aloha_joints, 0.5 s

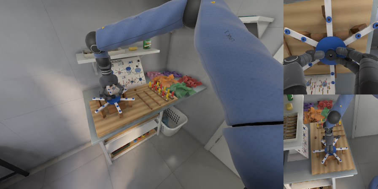R joints 122 9 -111 100 -72 28 77, 707 90 113, 0 -4 -100, -21 98 -4, 30, tips 0 -29 159, 15 23 160, -15 23 160. Torso joints 483. Base. Head -10 35. Camera 143 -17 516, 80 -14 -58, -17 -99 0
[2.134, 0.166, -1.937, 1.747, -1.252, 0.492, 1.336, 0.19, 0.000, -0.029, 0.159, 0.015, 0.023, 0.160, -0.015, 0.023, 0.160, 0.483, 0.000, 0.000, 0.000, -0.171, 0.610]

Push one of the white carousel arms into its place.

[2.207, 0.189, -1.970, 1.739, -1.242, 0.561, 1.296, 0.30, 0.000, -0.035, 0.159, 0.015, 0.033, 0.160, -0.015, 0.033, 0.160, 0.484, 0.000, 0.000, 0.000, -0.169, 0.611]
